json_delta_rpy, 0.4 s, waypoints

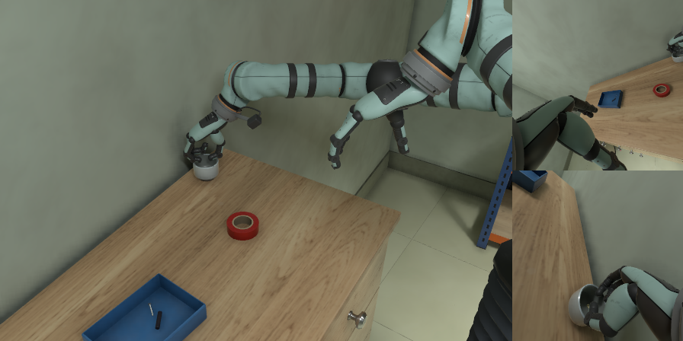R 641 -482 38, 0 0 -100, 100 0 0, 5, tips 14 27 90, 15 52 91, 6 36 62. L 461 -83 301, 0 0 -100, -100 0 0, 81, tips 13 10 103, 18 -89 104, 3 -90 105. Camera 744 478 719, -18 -79 -59, -98 22 0

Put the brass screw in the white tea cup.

{"right": {"position": {"x": 0.0, "y": -0.3, "z": 50.7}, "grip": 0.18, "thumb": {"thumb_x": 0.0, "thumb_y": -7.0, "thumb_z": 0.0}, "index": {"index_x": -1.0, "index_y": 7.0, "index_z": 0.0}, "middle": {"middle_x": 0.0, "middle_y": 0.0, "middle_z": 0.2}}, "left": {"position": {"x": 0.0, "y": 0.0, "z": 0.1}, "rotation": {"roll": -0.1, "pitch": -0.1, "yaw": 0.0}}}
